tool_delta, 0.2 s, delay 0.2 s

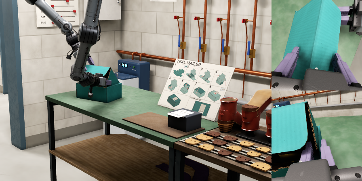R -165 484 2295, 49 26 83, 86 0 -51, 21. L -285 414 2398, 51 82 -26, -51 4 -86, 80. Base. Camera 1405, 0 23 97, 100 -1 0

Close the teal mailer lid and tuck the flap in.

R501518473510503498490 L500500501500500500499
